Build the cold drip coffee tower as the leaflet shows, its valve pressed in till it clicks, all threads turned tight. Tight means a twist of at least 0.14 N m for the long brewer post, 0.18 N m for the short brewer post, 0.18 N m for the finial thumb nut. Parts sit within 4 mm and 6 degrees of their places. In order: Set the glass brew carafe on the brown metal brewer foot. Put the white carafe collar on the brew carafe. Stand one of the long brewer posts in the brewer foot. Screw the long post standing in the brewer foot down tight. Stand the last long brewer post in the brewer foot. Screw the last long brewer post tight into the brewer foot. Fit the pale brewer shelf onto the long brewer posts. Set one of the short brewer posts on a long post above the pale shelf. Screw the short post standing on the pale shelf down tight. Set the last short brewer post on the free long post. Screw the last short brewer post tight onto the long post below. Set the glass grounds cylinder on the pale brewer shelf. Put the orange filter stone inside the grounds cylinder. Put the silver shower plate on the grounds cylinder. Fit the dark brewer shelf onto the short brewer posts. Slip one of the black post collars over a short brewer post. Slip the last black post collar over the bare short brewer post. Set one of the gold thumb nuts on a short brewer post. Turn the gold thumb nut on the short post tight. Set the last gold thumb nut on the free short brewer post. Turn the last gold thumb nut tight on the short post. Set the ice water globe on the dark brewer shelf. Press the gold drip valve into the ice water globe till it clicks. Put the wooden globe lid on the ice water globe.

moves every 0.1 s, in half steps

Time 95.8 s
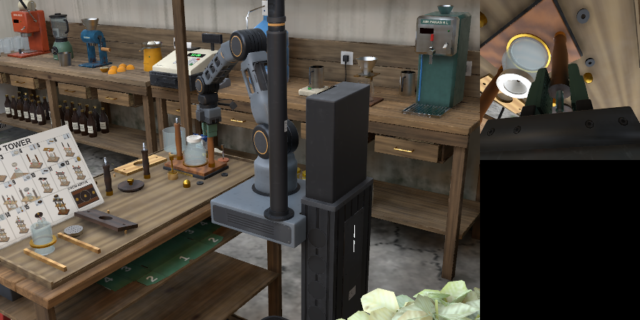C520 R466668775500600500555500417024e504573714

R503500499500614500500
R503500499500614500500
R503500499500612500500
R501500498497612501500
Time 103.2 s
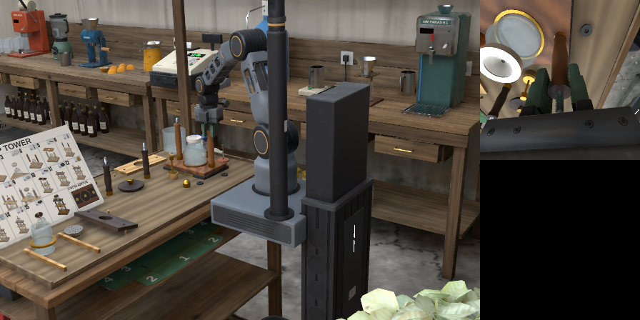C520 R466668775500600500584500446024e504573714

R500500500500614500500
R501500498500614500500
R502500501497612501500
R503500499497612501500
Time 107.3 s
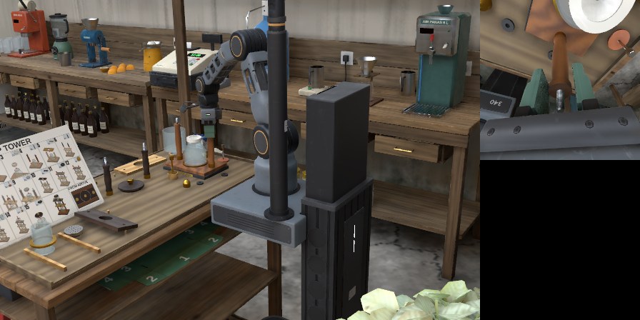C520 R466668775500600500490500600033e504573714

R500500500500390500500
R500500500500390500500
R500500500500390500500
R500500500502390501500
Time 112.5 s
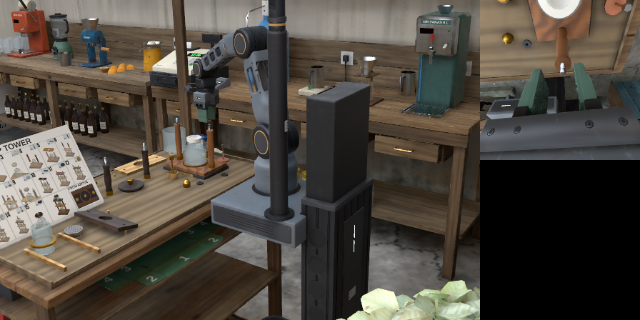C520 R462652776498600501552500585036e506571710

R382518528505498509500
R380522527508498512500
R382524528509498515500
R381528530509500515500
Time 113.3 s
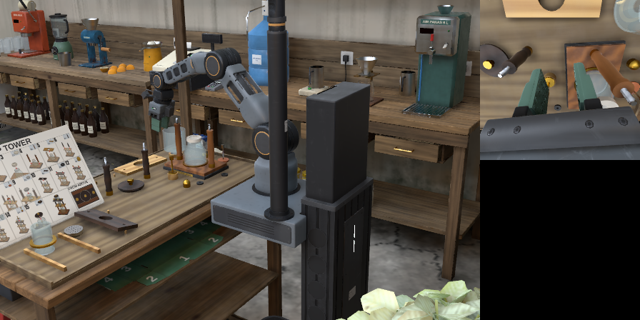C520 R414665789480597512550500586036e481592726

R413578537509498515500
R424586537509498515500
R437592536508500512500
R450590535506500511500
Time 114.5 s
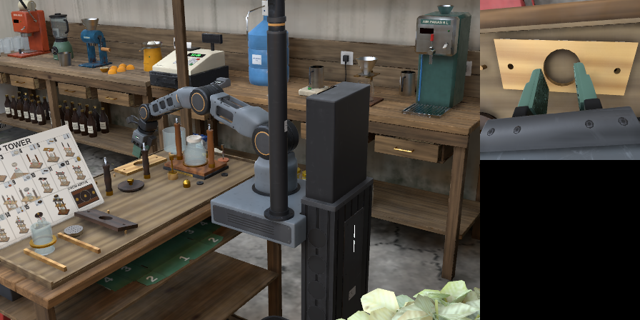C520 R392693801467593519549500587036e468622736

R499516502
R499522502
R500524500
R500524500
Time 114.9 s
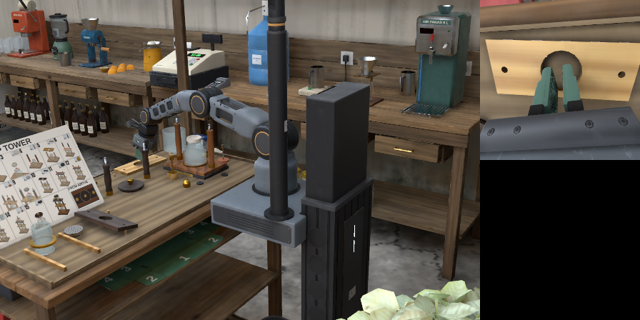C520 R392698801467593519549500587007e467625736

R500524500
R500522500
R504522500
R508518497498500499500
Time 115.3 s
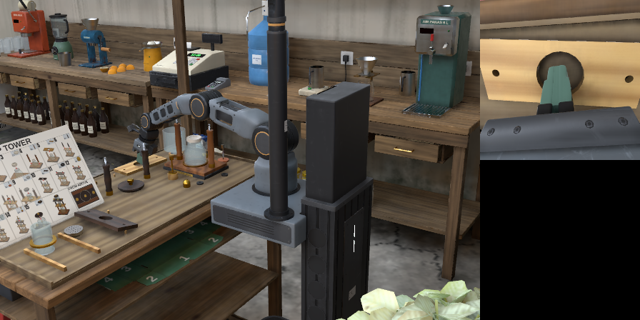C520 R393703801467593519549500587000e467628737

R515512491497498497500
R521504485497498492500
R527502481496498490500
R529504478493496486500
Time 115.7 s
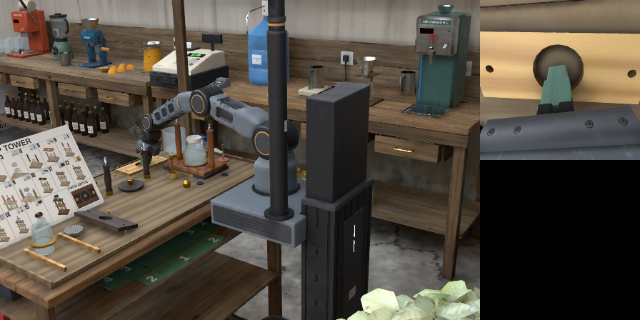C520 R397704797472595515548500588000e468624736

R531504478491496485500
R531504478493496486500
R528504479493496486500
R526504480494496489500
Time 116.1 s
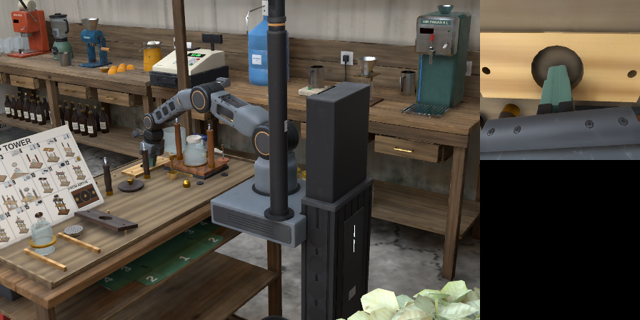C520 R403704793482598509545500589000e468621736

R518502488495496491500
R512502492
R506498496499500497500
R501494498
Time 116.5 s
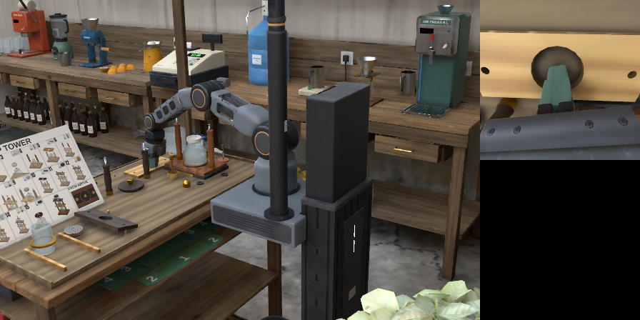C520 R405704792485599507544500590000e469619735

R497484501
R494476504
R494474504
R495478502
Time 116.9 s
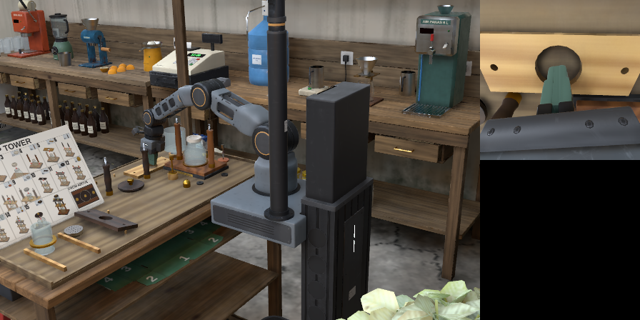C520 R404700792485599508544500590000e469618735

R496486500
hold
R500500500
hold
R500500500500498500540
R500498500499488497540
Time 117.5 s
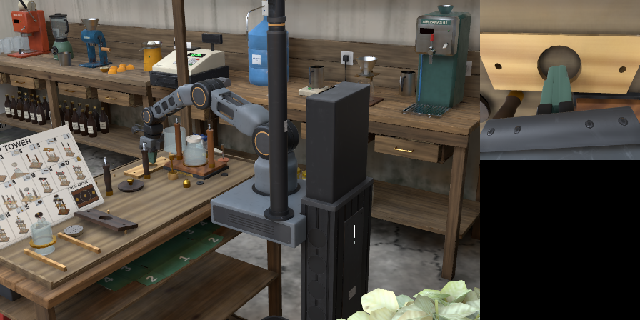C520 R404698792485599508544500590000e469617735

R500494500498474495540
R501490498499452493540
R500488496498432490540
R500488496499420487540
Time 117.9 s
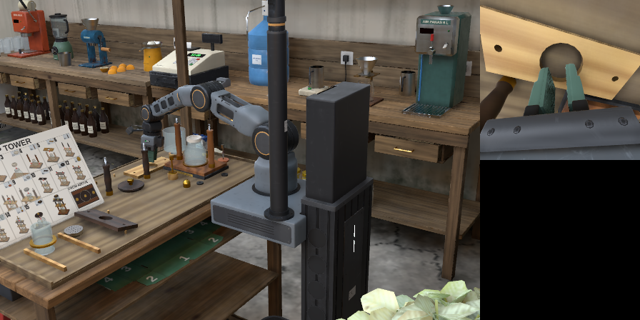C520 R404697792487599503520500598018e468621736

R497490497502416486540
R497492497503414488540
R496492494504414491540
R493494495505416493540
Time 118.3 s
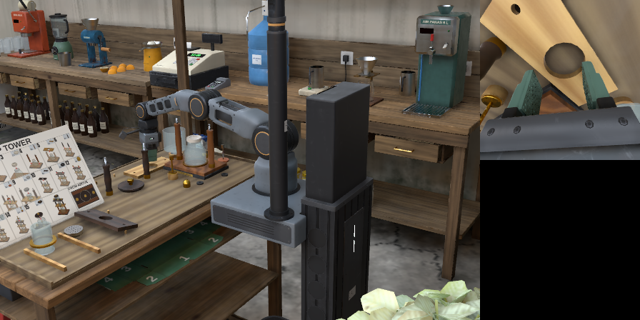C520 R404695791498600499452500588059e466627736

R490494493504422495535
R487494490501446498500
R483496489500472500500
R489498491
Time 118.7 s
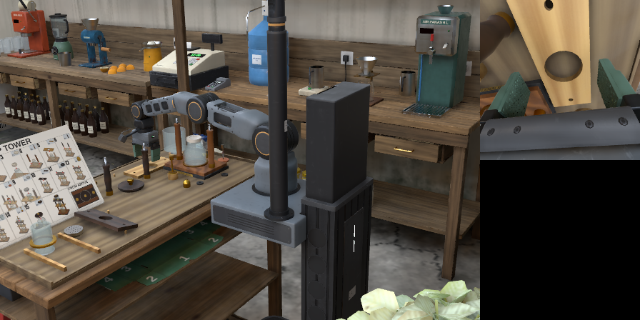C520 R401693789500600500422500563090e464630734

hold
hold
hold
R499516502
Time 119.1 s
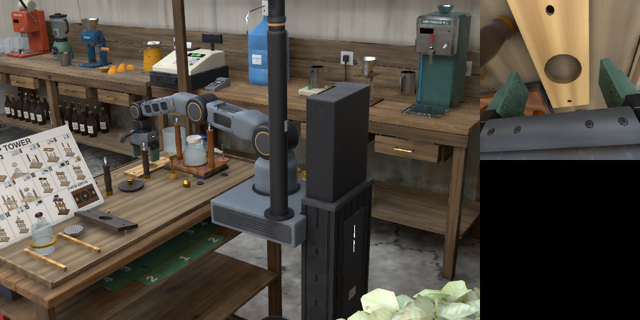C520 R400693789500600500421500561094e464630734

R499532502
R499548502
R500552500
R500542500
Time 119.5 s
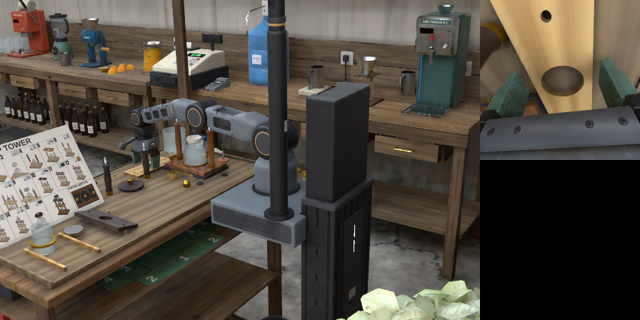C520 R400702789500600500421500561094e463636735

R500526500
R500512500
hold
hold
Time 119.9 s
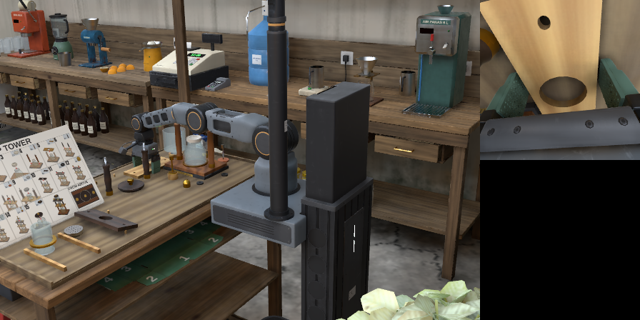C520 R400706789500600500421500561094e463639735

hold
R500500500500500500460
R500500500500500500460
R500500500500500500460
hold
R500498500500500500460
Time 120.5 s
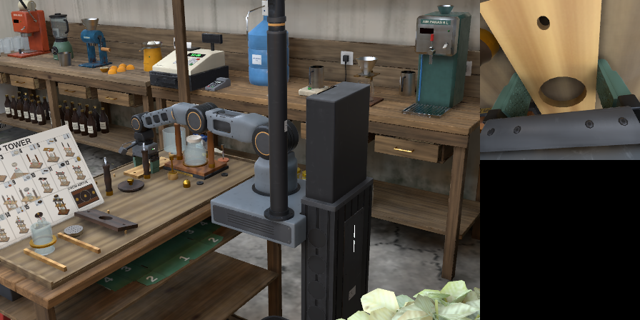C520 R400706789500600500421500561084e463639735

R500500500500500500490
R500496500500500500490
R500490500500500500490
R499474502
R499452502
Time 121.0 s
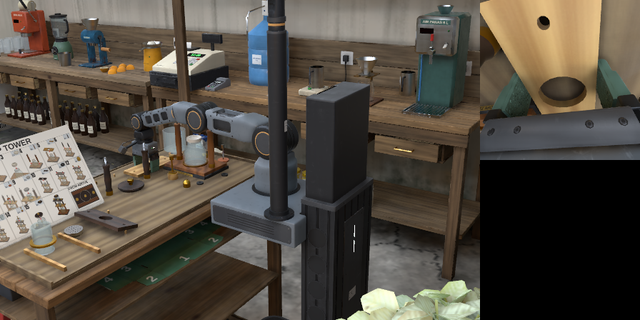C520 R400703789500600500421500561083e463638735

R497424503502500501500
R497400501503500503500
R497384501504500506500
R500376500507500509500
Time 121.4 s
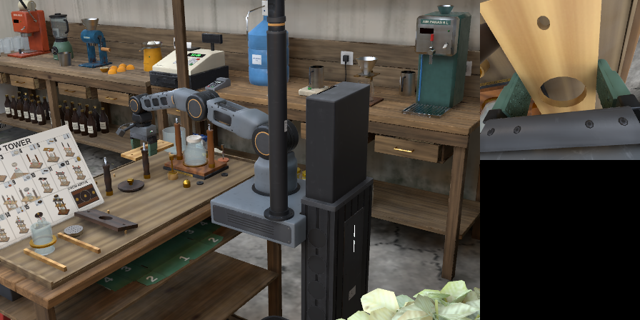C520 R399684789497600502421496561083e465625734

R503376499507500509500
R503376497505500509500
R510382496502512505500
R518390493498532504500
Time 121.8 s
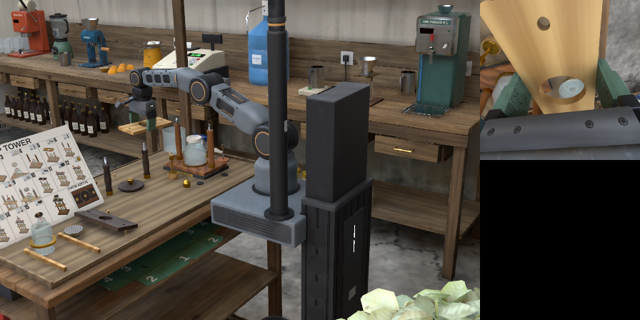C520 R400661789491599506422490562083e469610730

R533410490497554503500
R547442492492572503500
R558470492490582502500
R560488491490586498500
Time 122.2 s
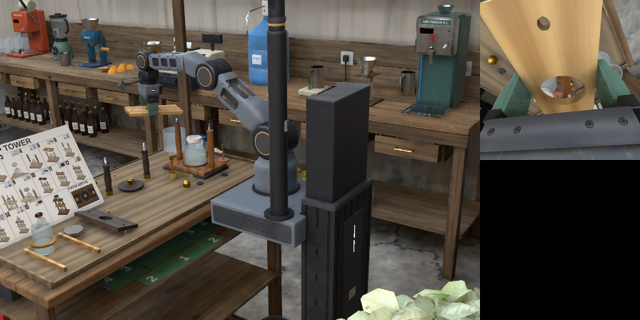C520 R410644787492599506463492592083e476597727

R559498488489586495500
R559506488488586493500
R559516488490586493500
R556526485494584493500
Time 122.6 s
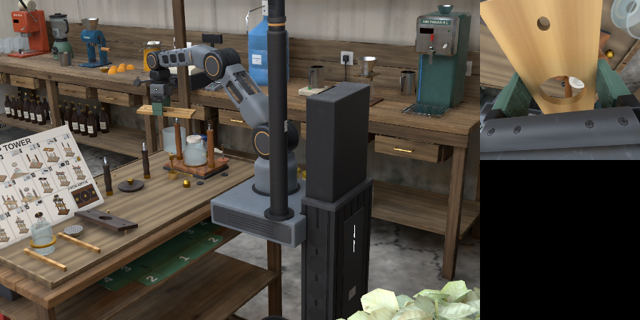C520 R422646784498600501525499597083e483589724

R546534483495570496500
R532532485498548499500
R517524492498526499500
R506510496501510498500
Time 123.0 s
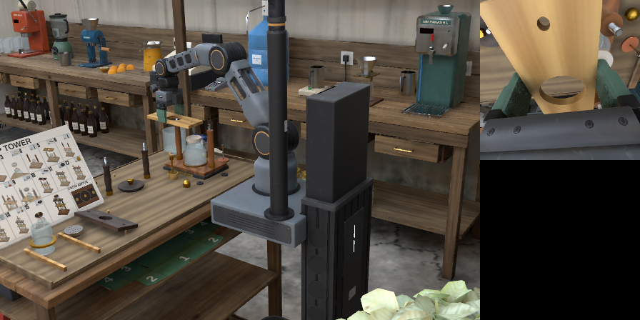C520 R430652781499600500559500580083e487585722

hold
R498500499500500500500
hold
R505500504
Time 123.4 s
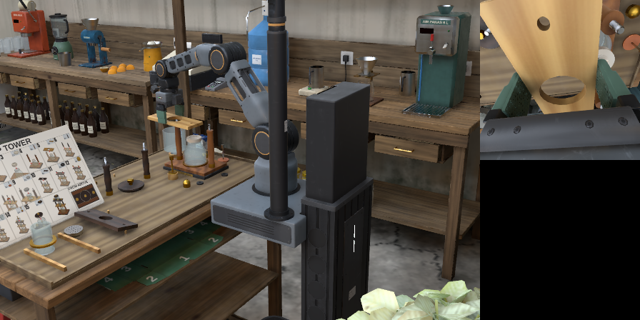C520 R430653781500600500560500580083e487585721

R517498511
R536500522499500497500
R553502533497500497500
R559504536497500497500
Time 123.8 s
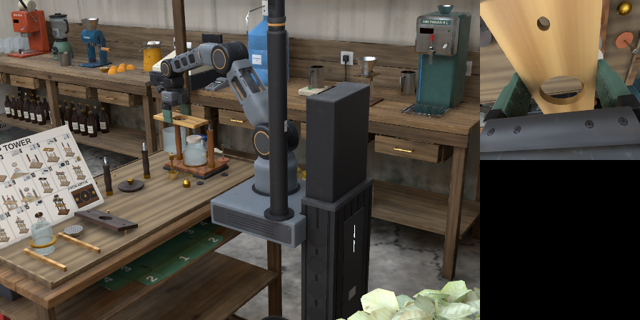C520 R436653785501600499560500580083e489584723

R551504533497500497500
R538502523
R524504515499500497500
R514506508
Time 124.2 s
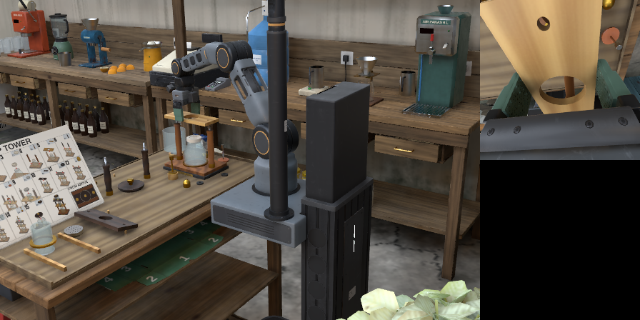C520 R445654790503600498560500580083e492584725

R505508504
R500510500
R500512500
R500510500
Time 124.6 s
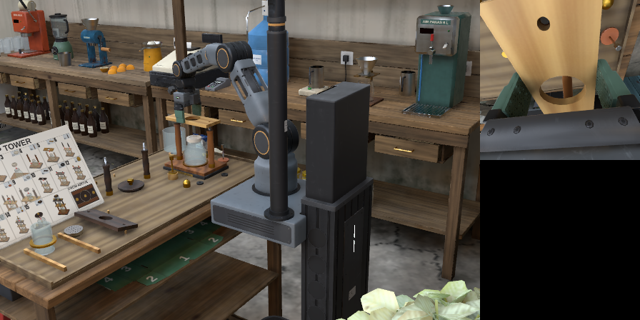C520 R446656791503600498560500580083e492585726

hold
hold
hold
R500506500
R500512500
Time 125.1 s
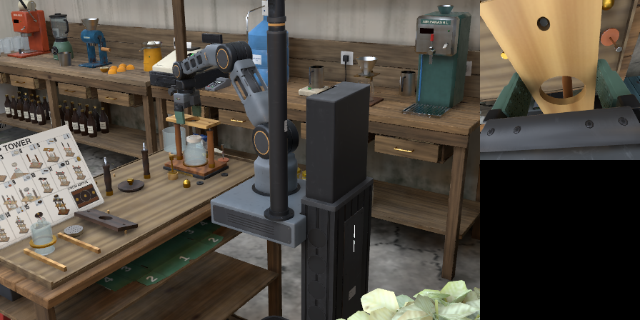C520 R446657791503600498560500580083e492585726

R500518500
R501520498
R501516498
R500508500
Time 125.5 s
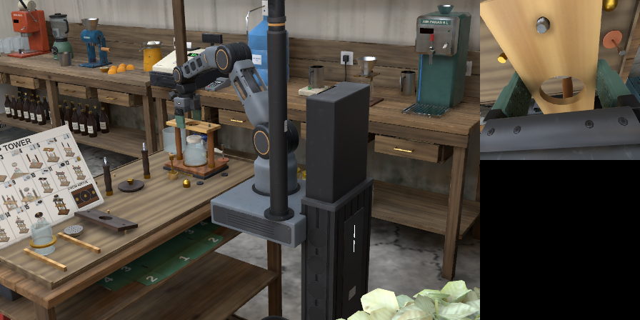C520 R446661791503600498560500580083e492586727

R500504500
hold
hold
R499502502501500503511
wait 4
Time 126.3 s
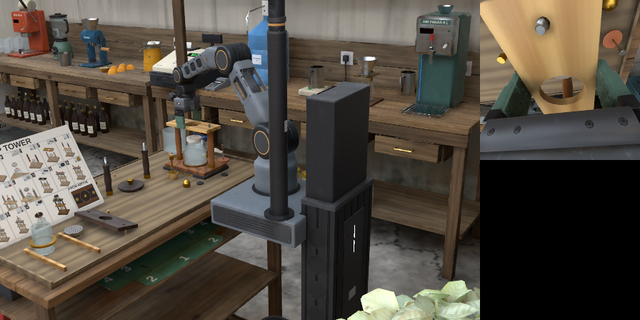C520 R446661791504600497560500580083e491586727

hold
hold
hold
R501496498
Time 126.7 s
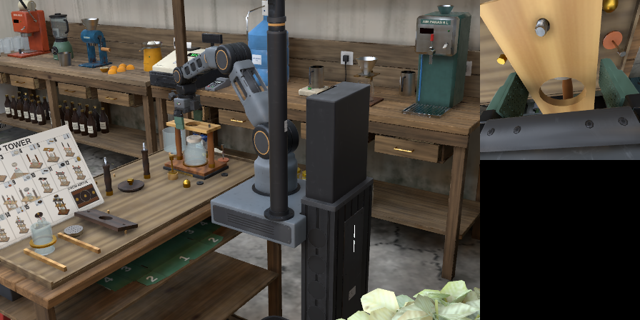C520 R446662791503600498560500580094e492586727

R501488498
R500472500500498500500
R499448502500494500500
R482442486502480501500
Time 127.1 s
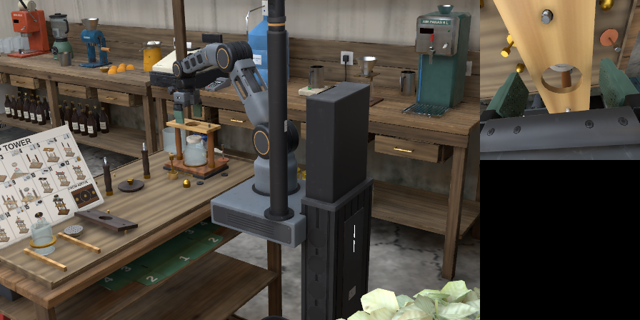C520 R446656791503600498559500581094e492585726

R454452461503460503500
R425474440504442506500
R412498430503430508500
R411514428501424509500
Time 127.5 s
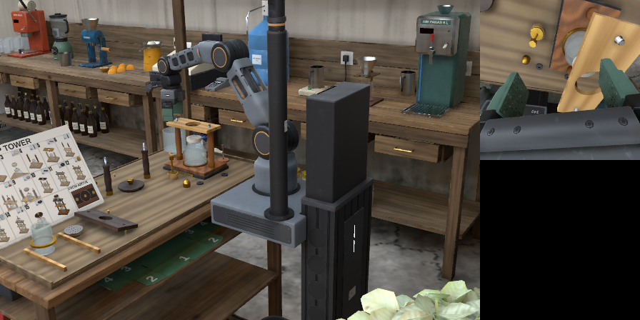C520 R432650780499600501524499597094e489582720

R416522427499420508500
R418524431499418508500
R420524433498418510500
R421524434496418509500
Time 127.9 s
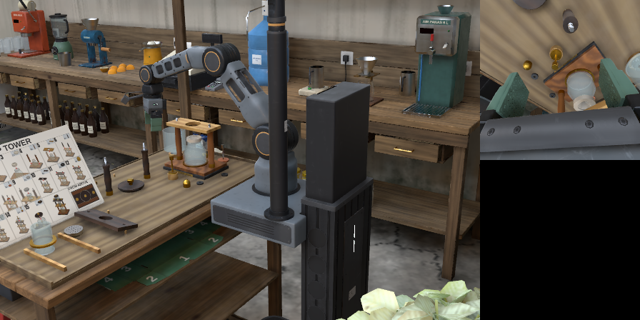C520 R414654765494600498465500594094e482585716

R422524432494418508500
R420524432494418508500
R419524429492420508500
R416526426491422505500
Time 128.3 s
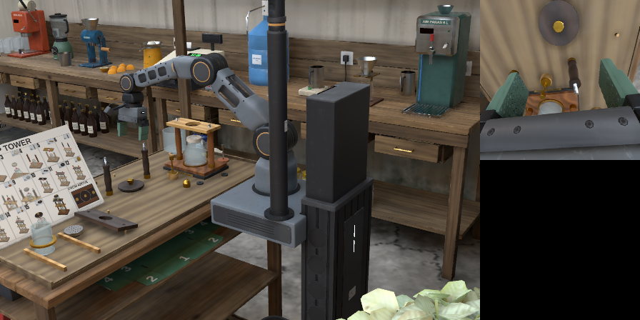C520 R395660749493599488414500551094e472592714

R415528425492424503500
R417526428494434504500
R429522437494448504500
R446516453495466502500
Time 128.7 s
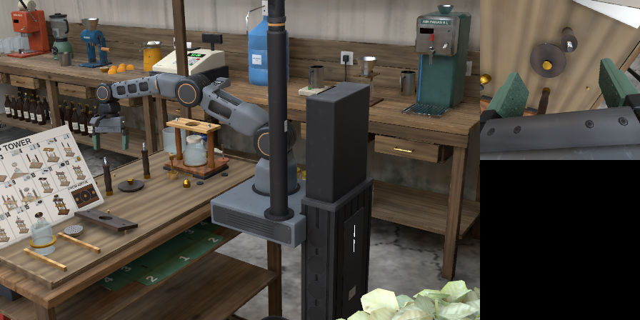C520 R379665735498598481400500509094e459609712

R467510471497482501500
R483504484500492500500
hold
hold
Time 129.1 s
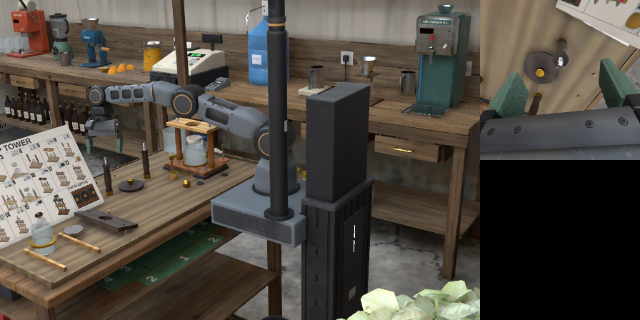C520 R375666732500598481400500503094e454617711

hold
hold
R500512500499500502460
R499528497499500502460
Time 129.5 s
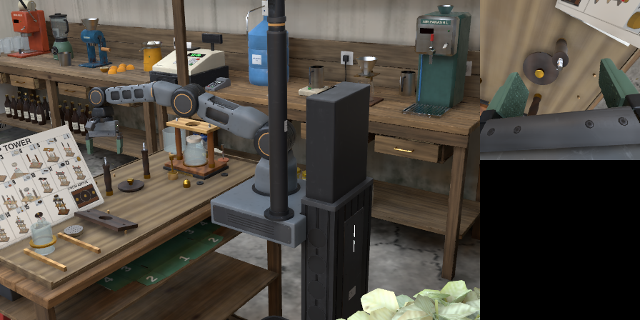C520 R375668732499598480400500503094e454616711

R500548494500500500460
R499562491
R499560491500500500460
R499548493500500500466
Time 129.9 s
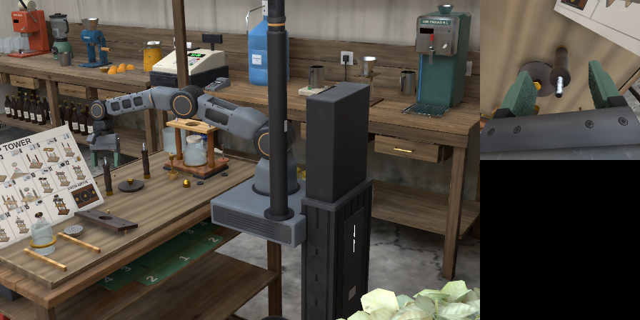C520 R375680730499598480400500503064e454618710

R500532494
R502518496
R500506500
hold
